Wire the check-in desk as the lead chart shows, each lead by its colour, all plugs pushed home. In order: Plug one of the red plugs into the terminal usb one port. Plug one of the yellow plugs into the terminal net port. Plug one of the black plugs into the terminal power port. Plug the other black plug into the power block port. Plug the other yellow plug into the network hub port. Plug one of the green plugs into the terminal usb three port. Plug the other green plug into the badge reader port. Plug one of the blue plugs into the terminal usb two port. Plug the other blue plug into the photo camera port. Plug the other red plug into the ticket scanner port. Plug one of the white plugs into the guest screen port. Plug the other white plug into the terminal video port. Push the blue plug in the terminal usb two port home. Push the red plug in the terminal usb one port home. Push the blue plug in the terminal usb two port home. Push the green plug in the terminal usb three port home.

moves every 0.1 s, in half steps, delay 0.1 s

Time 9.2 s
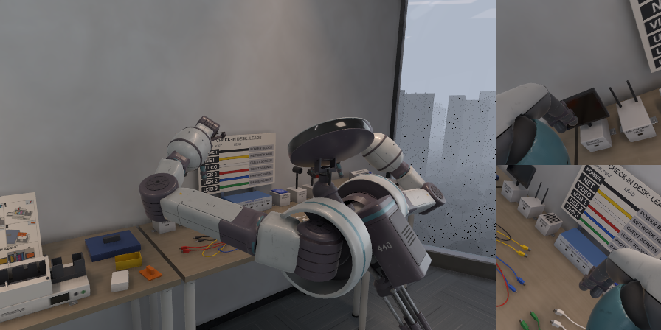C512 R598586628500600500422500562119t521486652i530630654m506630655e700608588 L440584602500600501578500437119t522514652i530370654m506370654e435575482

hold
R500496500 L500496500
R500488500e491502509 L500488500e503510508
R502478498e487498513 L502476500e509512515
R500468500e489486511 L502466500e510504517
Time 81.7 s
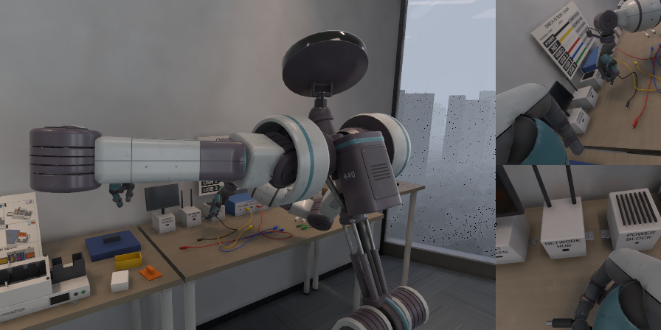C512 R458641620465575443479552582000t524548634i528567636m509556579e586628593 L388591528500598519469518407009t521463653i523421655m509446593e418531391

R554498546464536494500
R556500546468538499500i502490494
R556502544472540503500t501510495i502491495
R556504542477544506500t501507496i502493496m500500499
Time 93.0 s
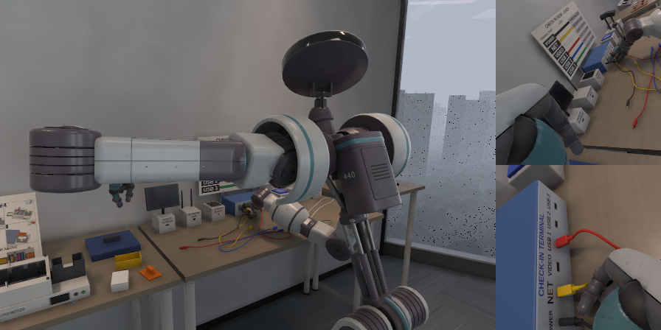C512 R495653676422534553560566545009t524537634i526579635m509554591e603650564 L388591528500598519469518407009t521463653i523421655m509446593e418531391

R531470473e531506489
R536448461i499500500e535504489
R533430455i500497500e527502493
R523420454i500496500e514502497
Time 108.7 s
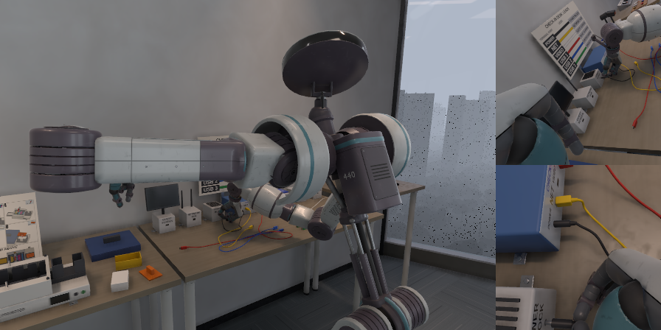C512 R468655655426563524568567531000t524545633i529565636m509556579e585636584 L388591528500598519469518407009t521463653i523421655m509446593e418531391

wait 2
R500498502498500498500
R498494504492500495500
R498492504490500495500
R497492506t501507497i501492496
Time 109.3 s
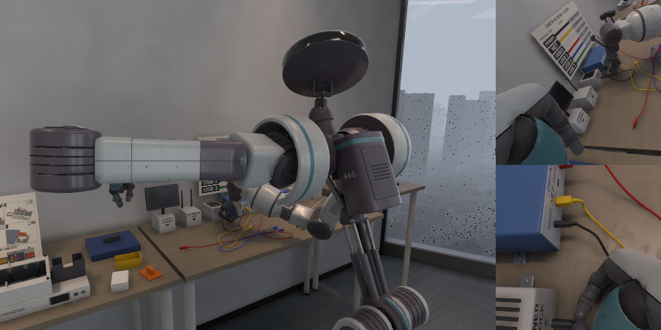C512 R468655655427565523569567529000t524545633i529565636m509556579e584635584 L388591528500598519469518407009t521463653i523421655m509446593e418531391

R497496506498500498500t501508496i501491495
R497498506t501509496
Rt501510495i501490493
R497500506t502511495i502489493
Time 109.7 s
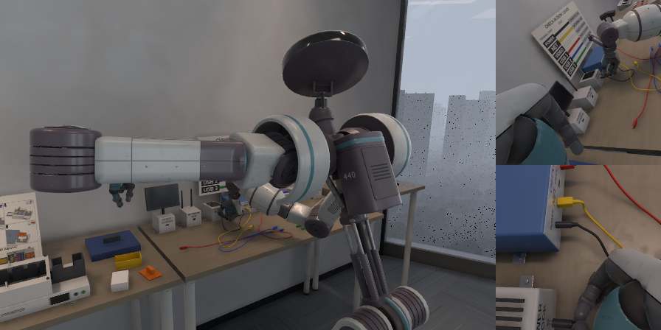C512 R468654655429567521570566527000t524545633i528565636m509556579e582634585 L388591528500598519469518407009t521463653i523421655m509446593e418531391

R497500506
R497500506
hold
hold
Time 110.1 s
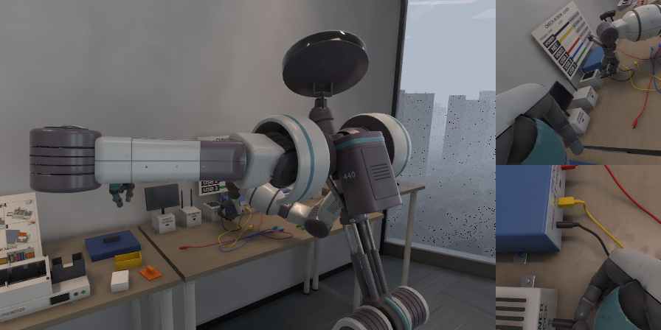C512 R467654655429567521570566528000t523546633i528565636m509556579e582634586 L388591528500598519469518407009t521463653i523421655m509446593e418531391

R497500506502500502500
R497502506508500505500
R499502506513500509500
R499502506517500510500
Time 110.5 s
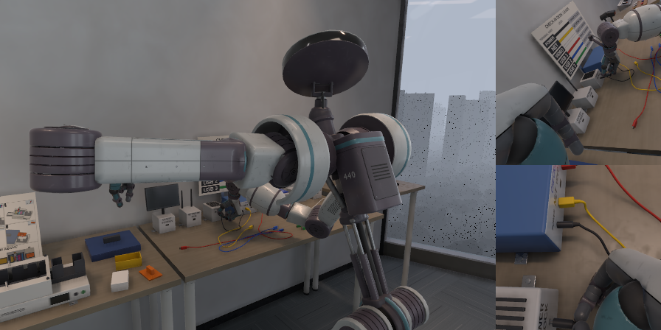C512 R467654655427564523568567530000t523546633i528565636m509556579e585635584 L388591528500598519469518407009t521463653i523421655m509446593e418531391

R497500506517500510500
R495500506517500512500
R495500506513500509500
R495500506508500505500
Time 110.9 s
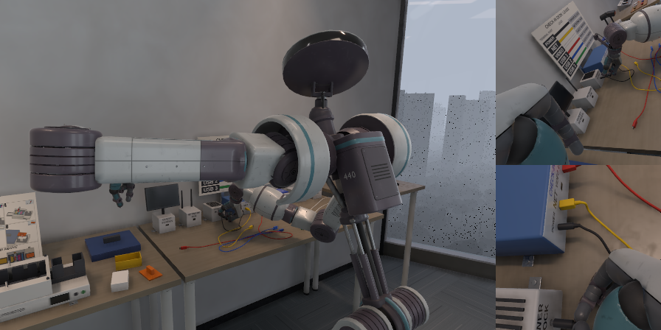C512 R467654656423556530564568537000t523546633i528565636m509556579e589638582 L388591528500598519469518407009t521463653i523421655m509446593e418531391

hold
hold
Rt503515492i503485491
R493496509t504520489i504481487
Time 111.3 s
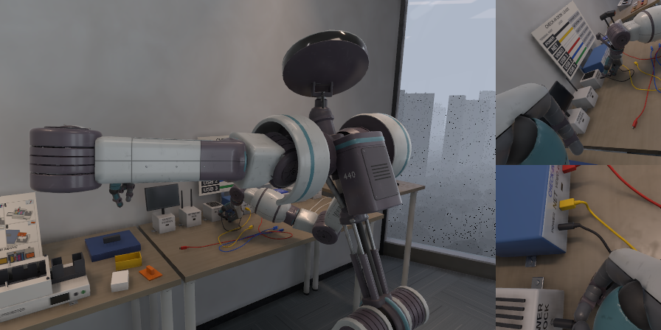C512 R467654656422554532562568539000t523546633i528565636m509556579e590639581 L388591528500598519469518407009t521463653i523421655m509446593e418531391

R491496511
hold
R491496511
Rt504520488
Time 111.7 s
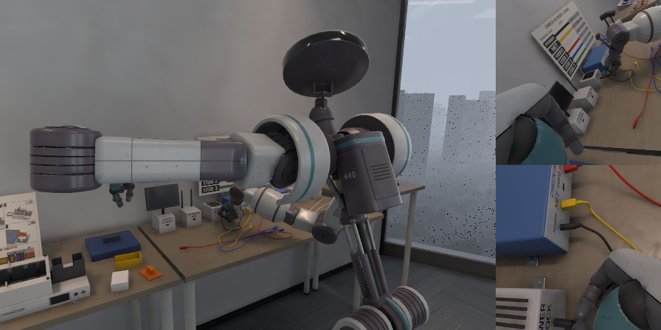C512 R467654657422554532562568539000t523546634i528565636m509556579e589639581 L388591528500598519469518407009t521463653i523421655m509446593e418531391

R493496509
R491498509
R491498511
hold
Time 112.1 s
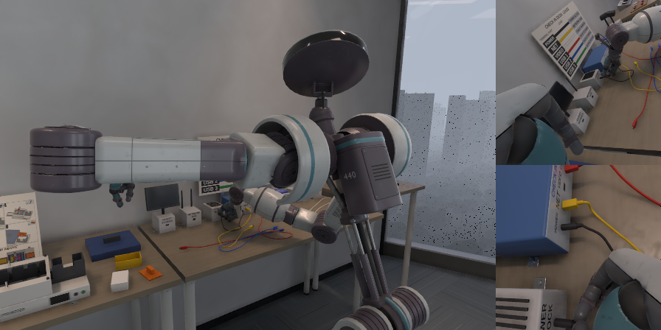C512 R467654657422554532562568539000t523546634i528565636m509556579e589639581 L388590527500598519469518407009t521463653i523421655m509446593e418531391

R489498511
R489498511
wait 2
R496500504t504519489i504482487
R493498505t503511494i502492493m500499505
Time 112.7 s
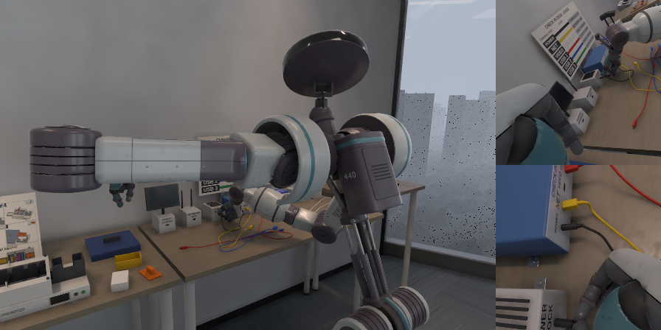C512 R467654657422554532562568539000t523546633i528565636m509556579e589638581 L388590527500598519469518407009t521463653i523421655m509446593e418531391

Rt501499499i499506498m500500507
R494498503t501492501i498512500m500498510
R498498502t501490502i498513501m500500508
R502498498t501492501i499509501m500500504
